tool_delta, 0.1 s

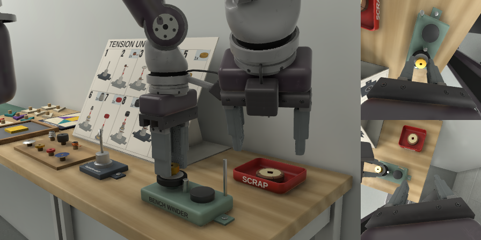R 107 139 450, 15 88 45, 95 0 -32, 66. L -24 216 580, -2 100 0, -59 -1 -81, 34. Base. Camera 280, -1 24 97, 100 4 0

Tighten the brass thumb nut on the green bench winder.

R500500500500500500500 L500500500500500496500 B500500500
